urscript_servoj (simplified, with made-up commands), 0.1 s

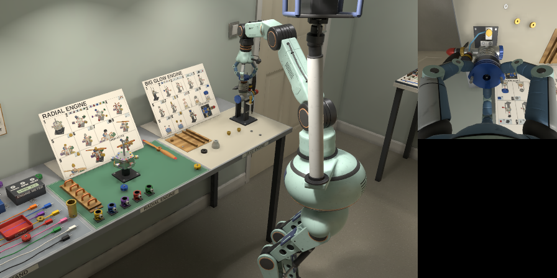R joints 42 38 62 6 73 -85, 455 -409 1045, 1 -1 -100, 75 67 0, 51, tips 0 -35 140, 28 16 136, -28 16 135. Torso joints 268. Base. Camera -341 1642 1871, 38 -79 -48, -90 -44 2
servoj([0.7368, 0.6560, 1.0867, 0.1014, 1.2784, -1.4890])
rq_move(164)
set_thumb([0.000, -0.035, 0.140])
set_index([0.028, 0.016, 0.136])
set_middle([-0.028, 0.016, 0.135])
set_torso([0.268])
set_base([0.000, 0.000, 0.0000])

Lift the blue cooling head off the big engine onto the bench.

servoj([0.7376, 0.6529, 1.0790, 0.1014, 1.2888, -1.4883])
rq_move(191)
set_thumb([0.000, -0.025, 0.137])
set_index([0.017, 0.010, 0.131])
set_middle([-0.018, 0.009, 0.131])
set_base([0.000, 0.000, 0.0002])
